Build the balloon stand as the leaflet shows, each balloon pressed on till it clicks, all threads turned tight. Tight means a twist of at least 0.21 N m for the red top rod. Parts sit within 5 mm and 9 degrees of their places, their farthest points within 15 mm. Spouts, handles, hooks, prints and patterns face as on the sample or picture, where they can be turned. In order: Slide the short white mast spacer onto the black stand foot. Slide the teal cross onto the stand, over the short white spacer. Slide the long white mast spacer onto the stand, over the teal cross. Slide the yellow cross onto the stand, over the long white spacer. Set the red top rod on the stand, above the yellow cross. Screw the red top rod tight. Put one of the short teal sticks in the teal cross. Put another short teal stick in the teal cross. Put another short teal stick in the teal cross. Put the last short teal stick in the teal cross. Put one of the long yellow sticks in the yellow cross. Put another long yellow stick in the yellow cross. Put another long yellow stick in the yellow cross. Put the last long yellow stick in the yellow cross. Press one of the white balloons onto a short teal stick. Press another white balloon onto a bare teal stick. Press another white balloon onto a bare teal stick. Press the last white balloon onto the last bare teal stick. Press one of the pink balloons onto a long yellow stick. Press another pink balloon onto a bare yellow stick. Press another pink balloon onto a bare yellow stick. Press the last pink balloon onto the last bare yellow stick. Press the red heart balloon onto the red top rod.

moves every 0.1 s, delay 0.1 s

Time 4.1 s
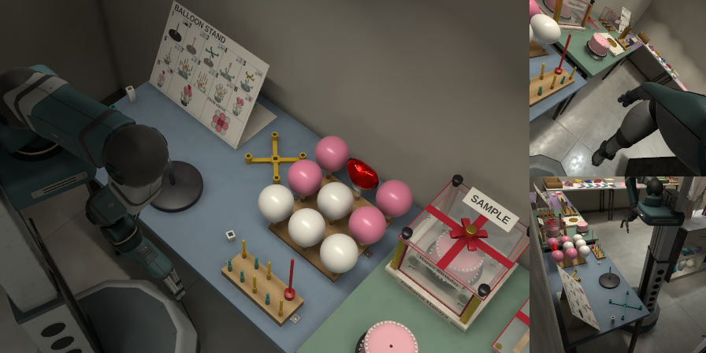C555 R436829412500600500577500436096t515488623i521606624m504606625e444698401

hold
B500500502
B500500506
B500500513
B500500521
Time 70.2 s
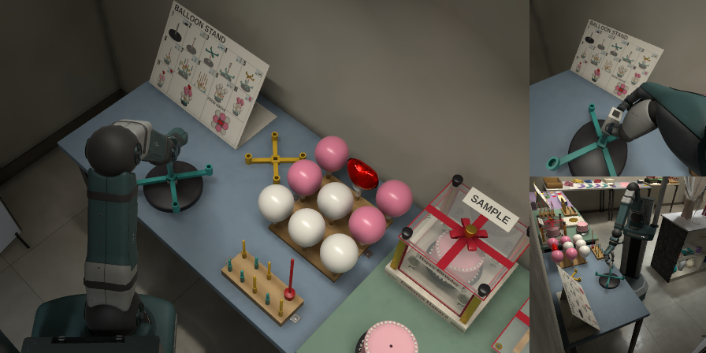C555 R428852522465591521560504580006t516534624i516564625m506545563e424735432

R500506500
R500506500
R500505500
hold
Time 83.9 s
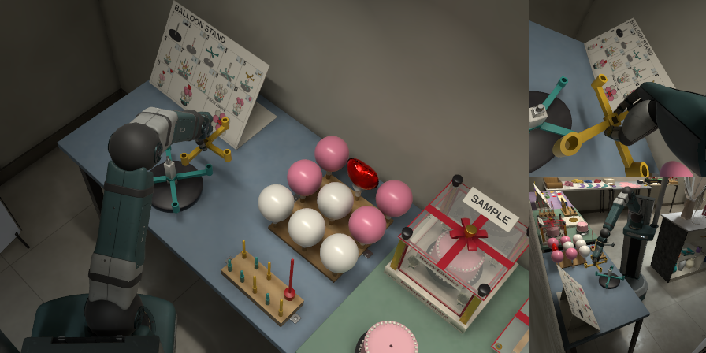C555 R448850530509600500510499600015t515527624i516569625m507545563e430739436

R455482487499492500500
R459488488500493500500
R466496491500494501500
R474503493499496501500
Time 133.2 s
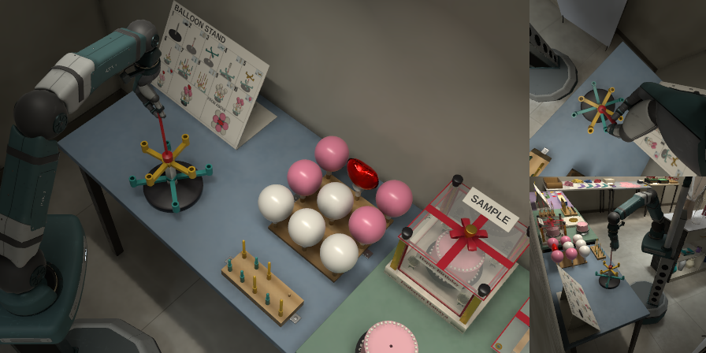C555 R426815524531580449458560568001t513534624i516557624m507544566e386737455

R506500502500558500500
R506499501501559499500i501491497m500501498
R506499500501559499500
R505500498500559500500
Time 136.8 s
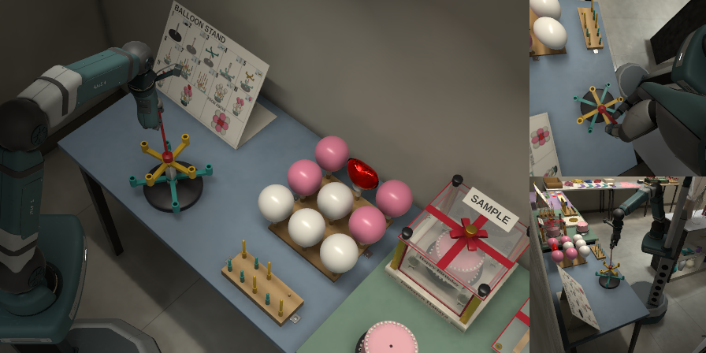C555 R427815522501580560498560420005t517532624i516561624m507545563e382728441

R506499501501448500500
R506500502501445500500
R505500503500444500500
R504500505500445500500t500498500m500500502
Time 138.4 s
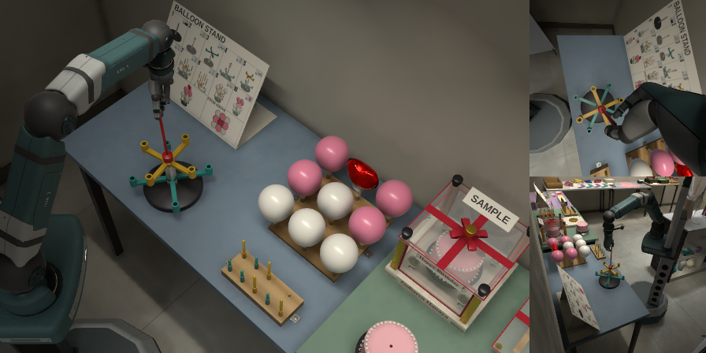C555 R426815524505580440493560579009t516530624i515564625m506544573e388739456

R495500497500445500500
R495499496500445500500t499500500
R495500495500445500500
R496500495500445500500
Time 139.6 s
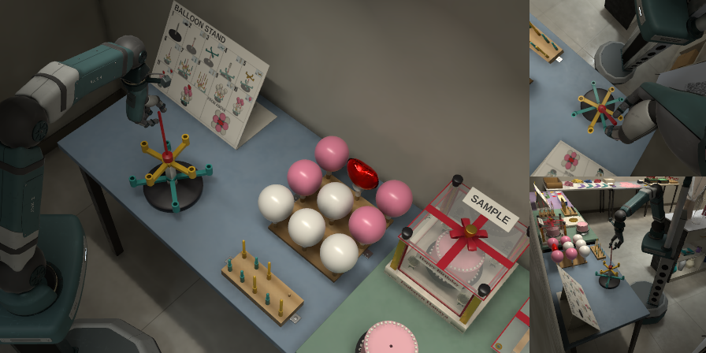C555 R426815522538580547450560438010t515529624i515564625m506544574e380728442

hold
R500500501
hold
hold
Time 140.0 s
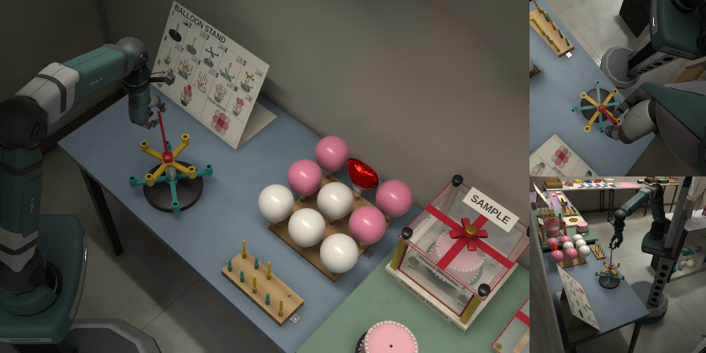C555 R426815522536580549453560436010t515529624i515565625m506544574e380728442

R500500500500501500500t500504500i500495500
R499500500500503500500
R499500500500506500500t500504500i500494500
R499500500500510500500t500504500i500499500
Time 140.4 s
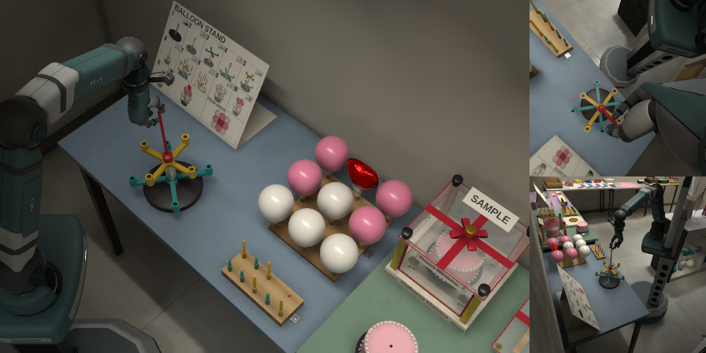C555 R426815522538580547450560438005t515532624i515561626m506544574e380728442

R499500501500517500500t501504499i501494498m500500499
R498500502500525500500t501510497i502489496m500500497
R497501504500539500500t502515495i503484494
R497500505500552500500i502486495m500500497
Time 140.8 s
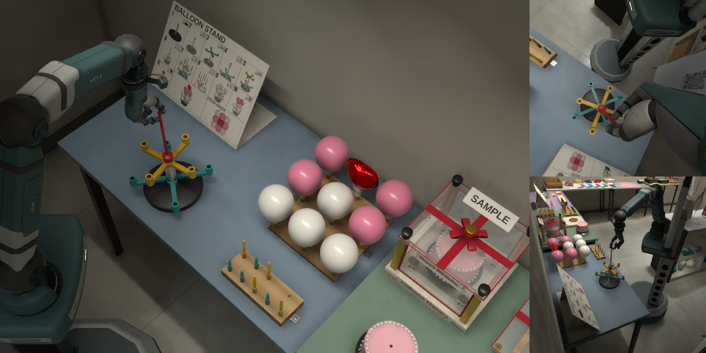C555 R426815523553580529430560462002t514534624i516558625m506544572e380730445

R498500506500557500500t503513496i502488496m500500497
R500500507500558500500t503511497i501491497m500500497
R501500507501559500500t505513496i502490497m500500497
R502500506501559499500t506515495i502488496m500500497
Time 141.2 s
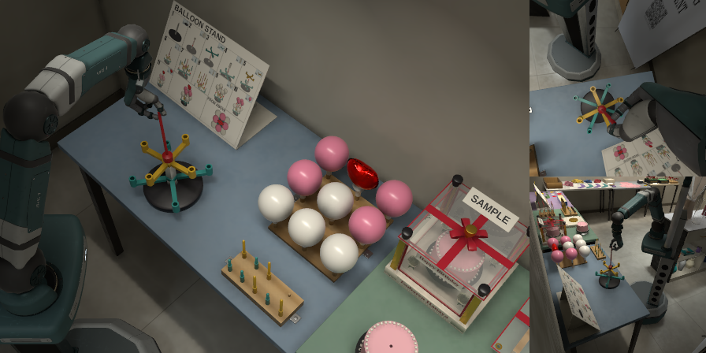C555 R426815524556580478425560528001t512534624i517556625m506544569e383734452

R504500504500559500500t506516495m500500497
R505500503500559500500t507515495m500500497
R505500503501559499500m500500497
R505500501501559499500
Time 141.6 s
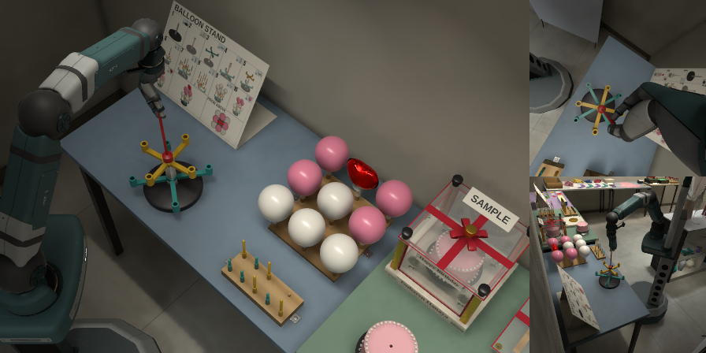C555 R427815524520580443473560575001t512534624i517556625m506544565e388738456

R505500500500558500500t508515495m500501498
R505500499500559500500
R505500498500559500500
R504500496500559500500
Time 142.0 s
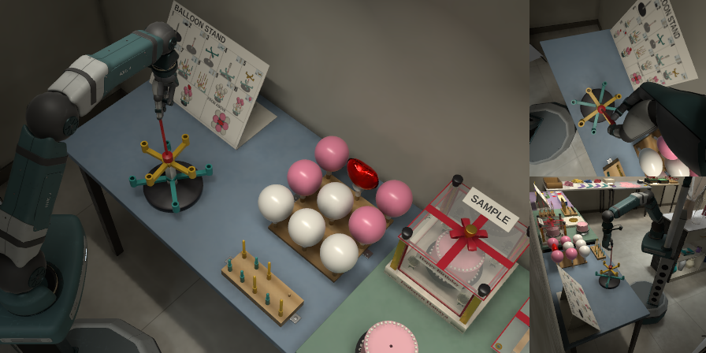C555 R427815524469580448540560569001t512534624i517556625m506545563e391738454

R503500496500559500500t510515495
R502500495500558500500
R501500495500558500500
R500500495500559500500
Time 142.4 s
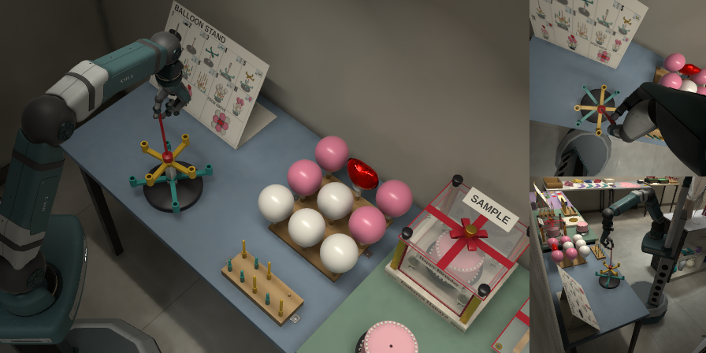C555 R428815523441580490579560514002t512534624i517556625m506545563e389734448

R499500495500559500500t511516495i500490496
R497500495499559501500
R496501496499559501500
R495501497500559500500
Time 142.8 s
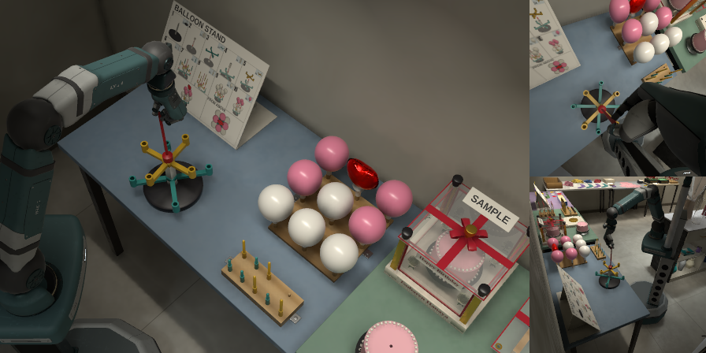C555 R427815522454580539561560449002t513534624i516557625m506545563e385730443

R495501498500559500500
R494501499499559501500
R494501500499559501500
R495501501500555500500
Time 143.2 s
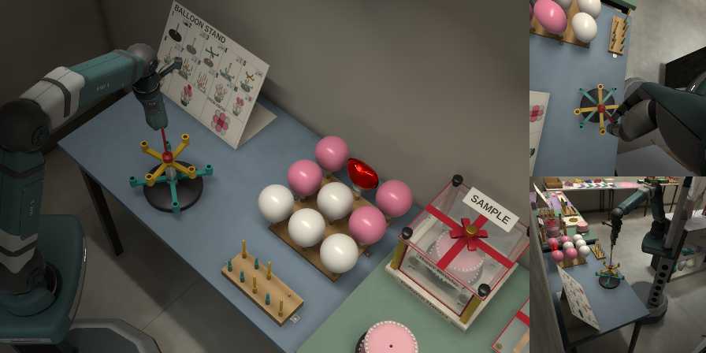C555 R426815522500580560500560420002t515534624i516557625m506545563e381728440

R497501501500535500500
hold
hold
hold
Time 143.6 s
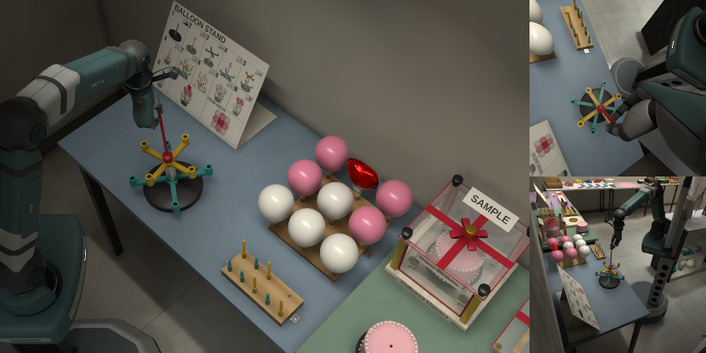C555 R426815522518580557475559424002t516534624i516557625m506545563e381728441

R501500500500500500500
hold
hold
hold
R502501499501497500500t504509497i501494498
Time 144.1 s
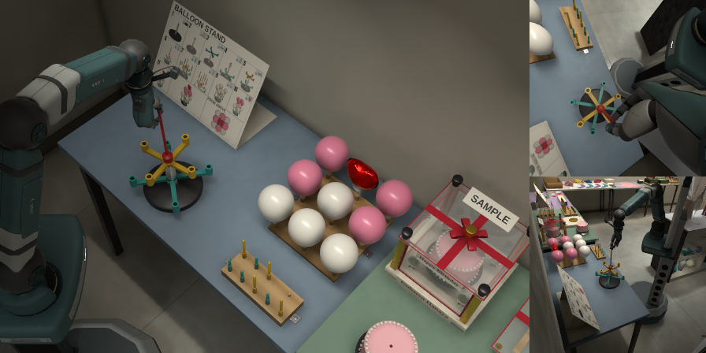C555 R426815522518581556475559423002t516534624i516557625m506545563e381728441

R504501499501493499500t501502500i500499500
R505500499501486499500t500498500i500502500
R505500499501477500500t501497500i500504500
R506500500501463500500
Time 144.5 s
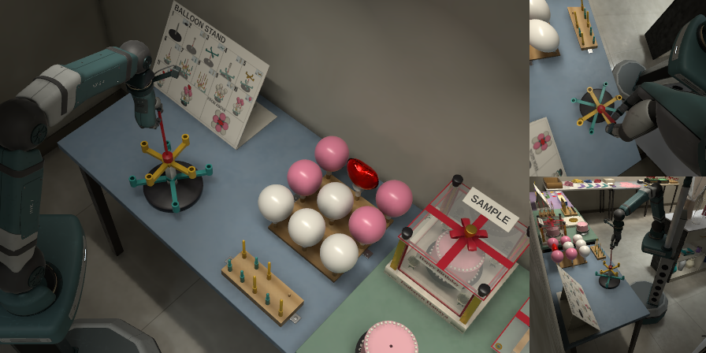C555 R426815522507580559490560420006t516532624i516560625m506545563e381728441

R506500501501451500500
R506500502501446500500
R505500503500445500500m500500501
R504500504500445500500t499499500i499501500m500498503
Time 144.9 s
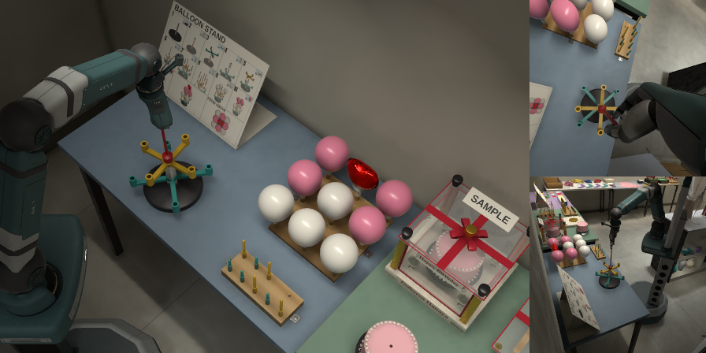C555 R427815522469580551541560432007t517531624i516561625m506545563e385729442

R504499504500445500500i499502500m500498504
R503500505501445500500m500498505
R501500506501445500500t499499500m500500506
R500500506500445500500m500501505
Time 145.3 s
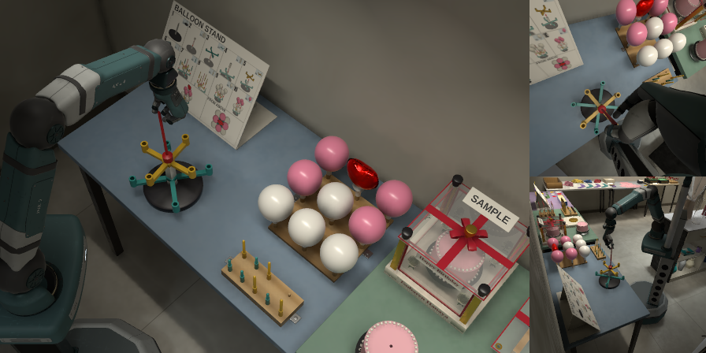C555 R428815523441580512578560483008t516530624i515564625m506542568e389733447

R499500506500445500500m500501504
R497500505500445500500
R496500505500445500500m500500502
R495500504501445500500
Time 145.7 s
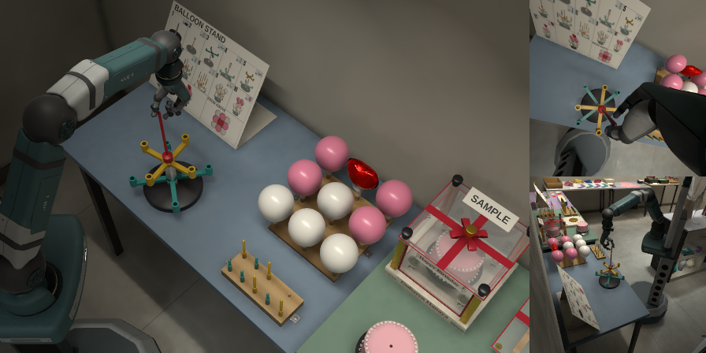C555 R427815524454580460560561552009t515529624i515564625m507543573e391737453

R495500503500445500500
R494500502500445500500
R493500501500445500500
R494500499500445500500
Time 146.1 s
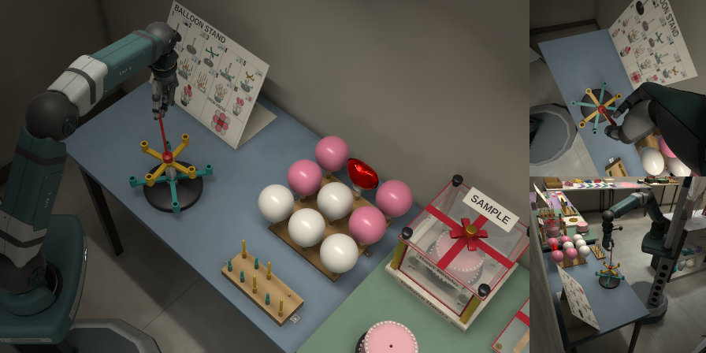C555 R427815524492580440511560579009t515529624i515564625m507543574e389739456

R494500498500445500500
R495499497500445500500
R495499496500445500500
R496500495500445500500
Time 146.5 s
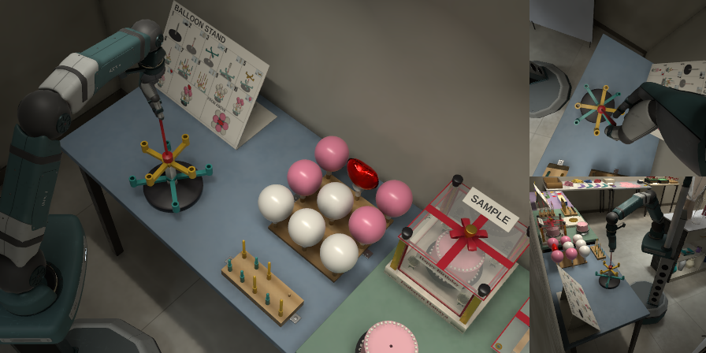C555 R426815524538580453450560562009t515529624i515564625m507543574e385736454

R497500494500445500500
R498500493500445500500
R499499493500445500500
R501499493499445500500
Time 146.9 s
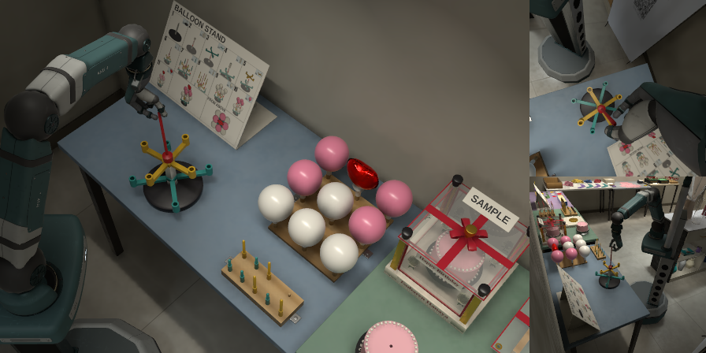C555 R425815523560580496420560506009t515529624i515564625m507543574e381732448

R502500494499445500500
R503500495500445500500
R504500496500449500500
R503500497500468500500
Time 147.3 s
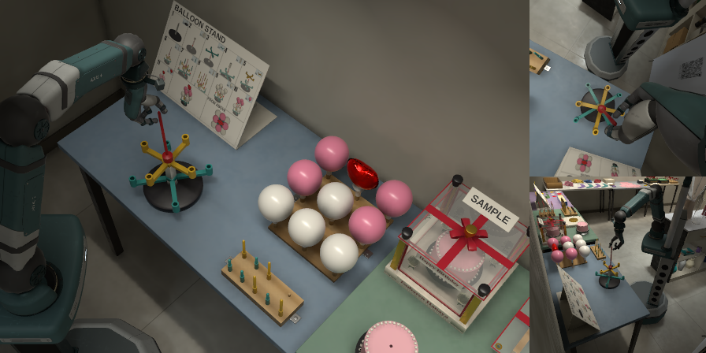C555 R426815522545580541441560446009t515529624i515564625m507543574e380728443

R501500499500488500500
hold
hold
R500500500500501500500t500504500i501497500
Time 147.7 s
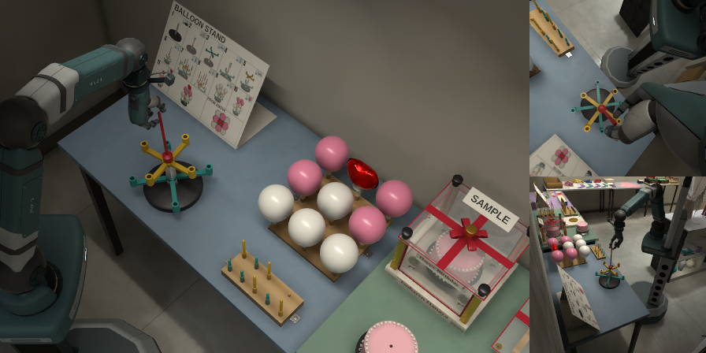C555 R426815522536580549453560436009t515529624i515564625m507543574e380728442

R500500500500503500500
R500500500500506500500t500504500i500497500
R499500500500510500500t500504500i500497500
R498500501500517500500t500499500i500497500
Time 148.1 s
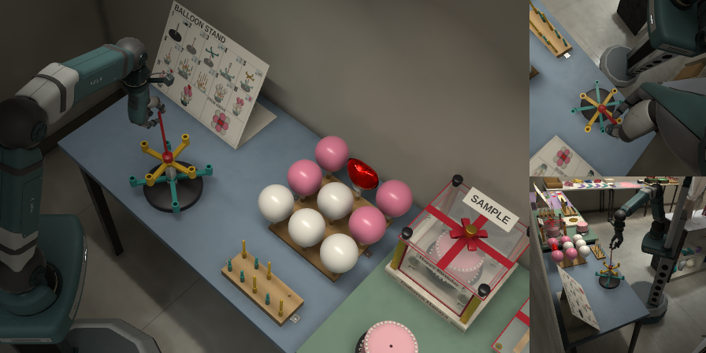C555 R426815522539580546449560439005t515532624i516561625m507543574e380728442

R498501502500525500500t500501500i499500500
R498501504500539500500t501507498i501495498m500500499
R497500506500552500500t502514496i502490497m500500497
R498500507500557500500t502516494i502487495
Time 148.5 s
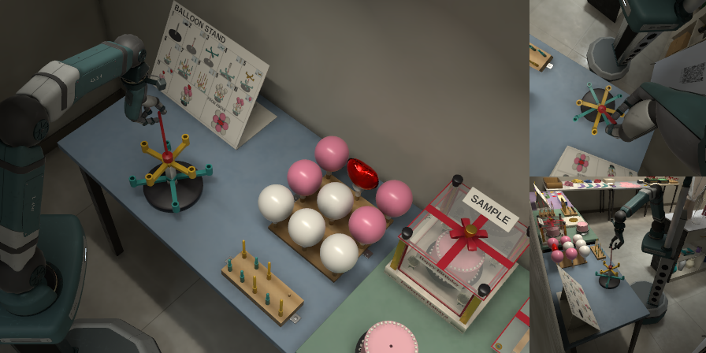C555 R426815523556580524426560469003t515533624i516559625m507543573e381731447

R499500507500558500500t502515495m500500497
R501500506500559500500t503515495m500500497
R502500506500559500500m500500497
R503500506501559499500m500500497
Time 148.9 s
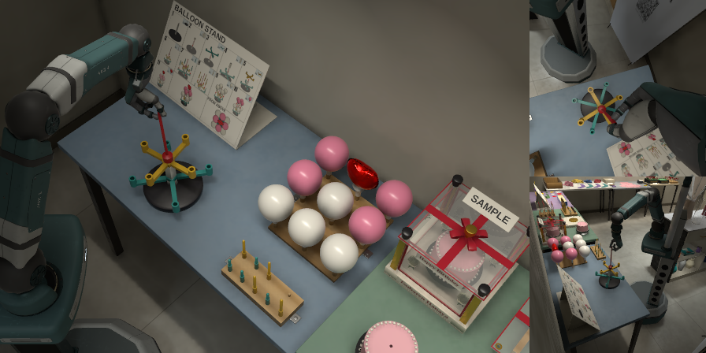C555 R426815523553580472429560536001t513534624i516557624m507544569e384735453

R505500505501559499500m500500497
R505500503500559500500
R505500502500559500500t507515495i502491497m500500497
R506500500500559500500
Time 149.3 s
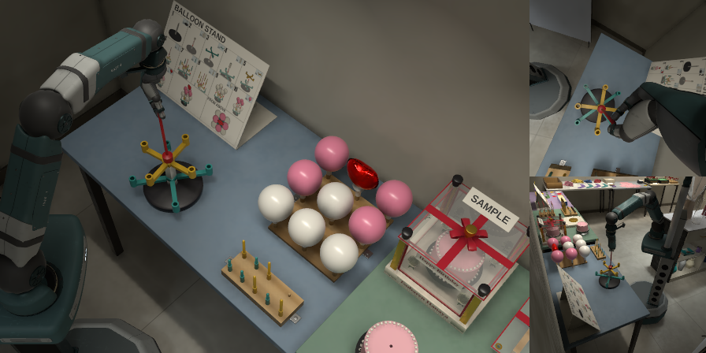C555 R426815524513580441482561577001t511534624i516556623m507544566e389739456

R506500499500558499500
R505501498500558500500t509515495i501491497m500501498
R504500497500559500500
R503500496500559500500
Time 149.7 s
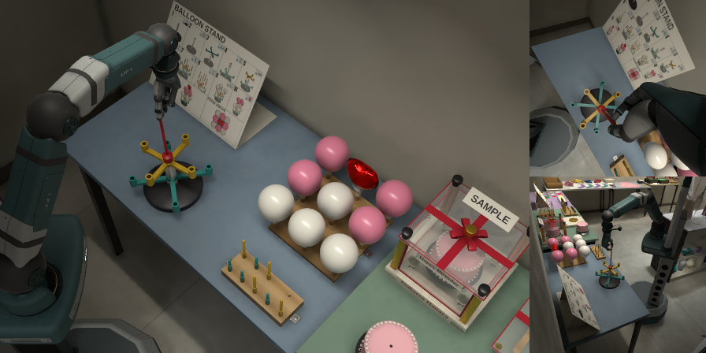C555 R427815524464580452548560564001t511534623i517556624m507544563e391738453

R503500495500559500500
R501501495500558500500
R500501495500558500500t510515495i500492497
R499501495499559500500
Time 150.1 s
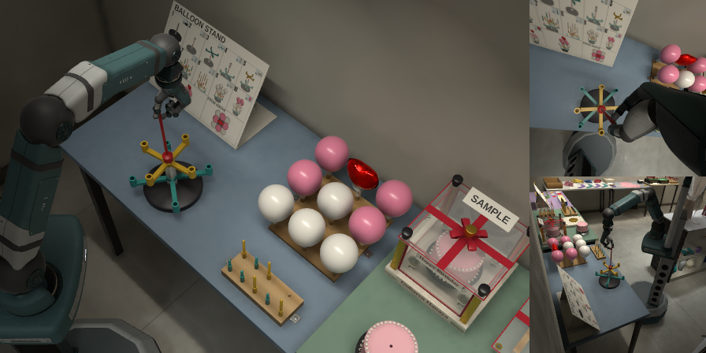C555 R428815523440580497580560505001t511534623i517556624m507545563e389733447

R498501495499559501500
R497501495499559501500t511516495
R495501496500559500500
R494501498500559500500
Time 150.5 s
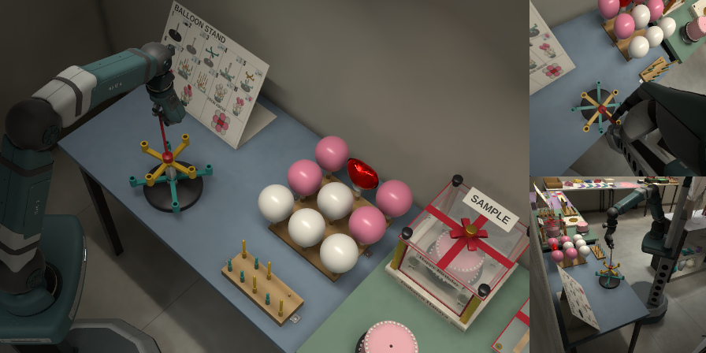C555 R427815522459580544555560442001t512534624i516557624m507545563e384729441

R494501499499558501500
R494501500499559501500
R495501501500555500500
R497501501500534500500
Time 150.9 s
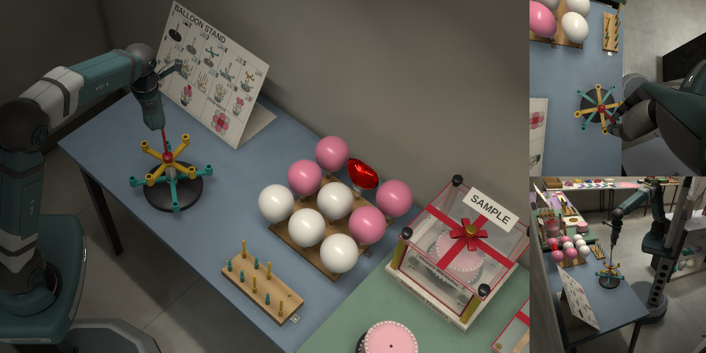C555 R426815522507580560491560421001t513535624i516557624m507545563e381728441

R500501500500513500500
hold
hold
R501500500500500500500
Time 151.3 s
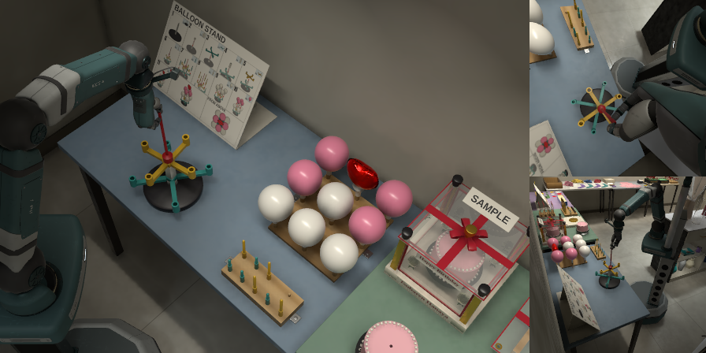C555 R426815522519580557475560424001t514535624i516557624m507545563e381728441

hold
hold
hold
R501500500500500500500
hold
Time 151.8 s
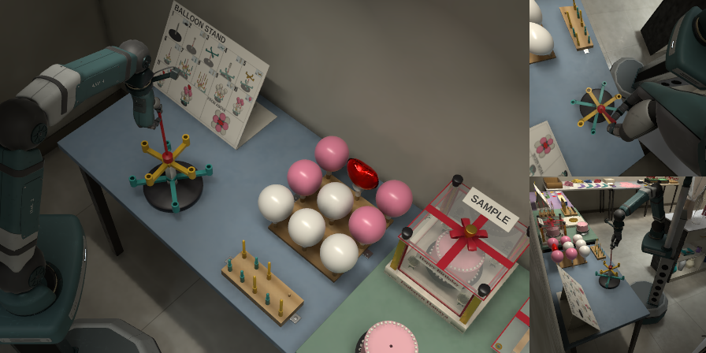C555 R426815522519581556475559424001t514535624i516557624m507545563e381728441

hold
hold
Rt509514495i501491497
R502501499501497500500t504507498i500496499
R503501499502493499500t500499500i500501500
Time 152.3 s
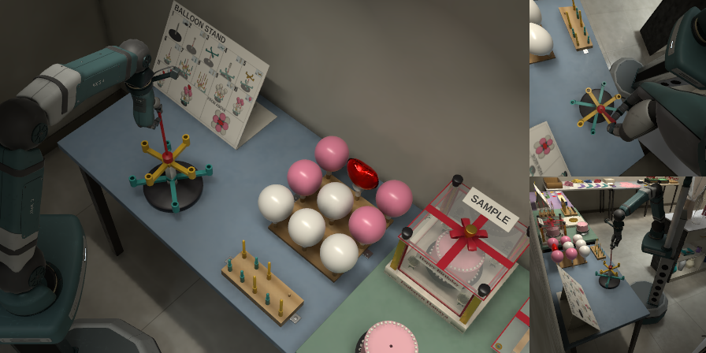C555 R426815522518581556475559423001t514535624i516557624m507545563e381728442

R503501499502485499500t500498500i500502500
R504500499501477500500t501498500i500502500
R505500500500463500500
R506500501500451500500i500501500
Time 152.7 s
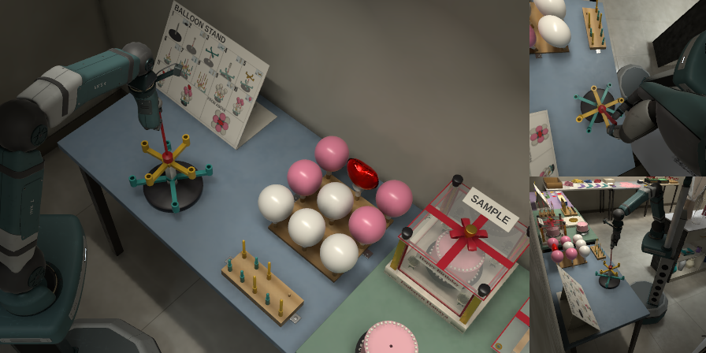C555 R427815522497580560503560420005t513532624i516560624m507545563e382728440

R506500501500446500500
R506500503500445500500
R505500504500445500500
R503500505501445500500i500499500
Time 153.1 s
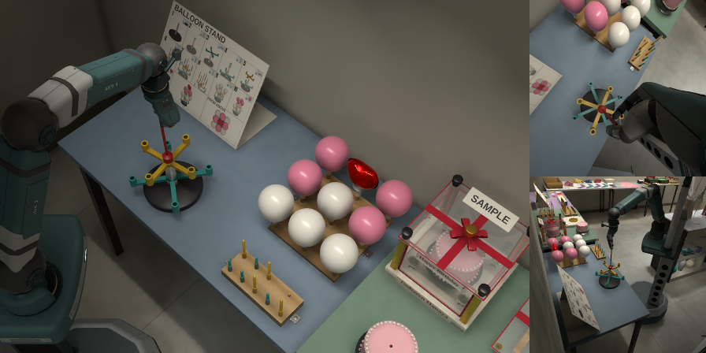C555 R428815523455580539560560447006t514532624i516560624m507545563e386730443

R502500505501445500500t500501500
R501499505500445500500
R500500506500445500500
R499500506501445500500
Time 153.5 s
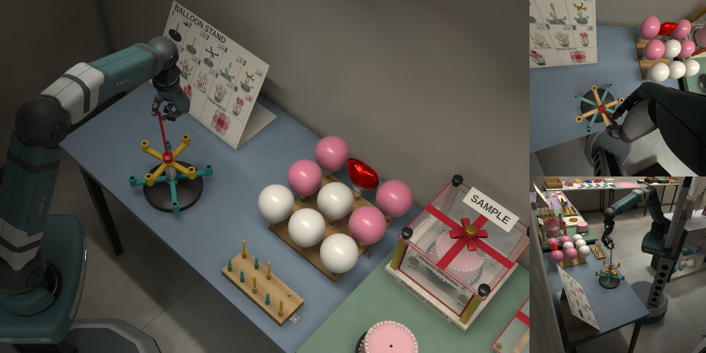C555 R427815523440580494579560508006t514532624i516560624m507545562e389734448

R498500505501445500500t500501499
R496500505500445500500t500502499
R495500504500445500500
R495500503500445500500
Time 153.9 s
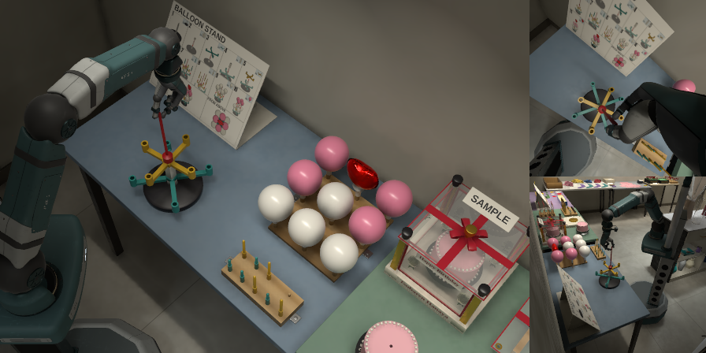C555 R427815524463580452548560563005t514532624i516560624m507545562e390738454

R495500502500445500500
R494500501500445500500
R494500500500445500500t499502500
R494500498500445500500
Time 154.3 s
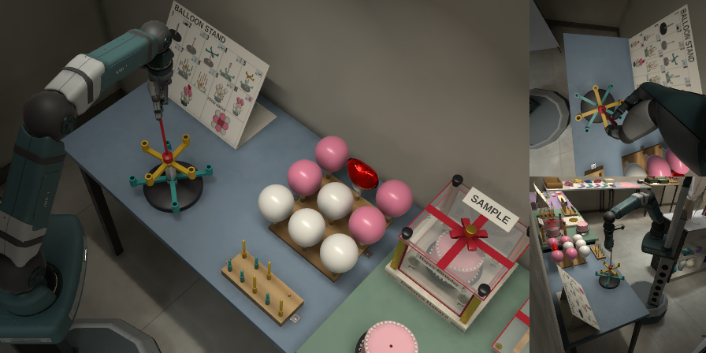C555 R426815524510580441487560579006t515531624i516560624m507545562e388738456

R495500497500445500500t498503499
R495499496500445500500
R496499495500445500500
R496499495500445500500
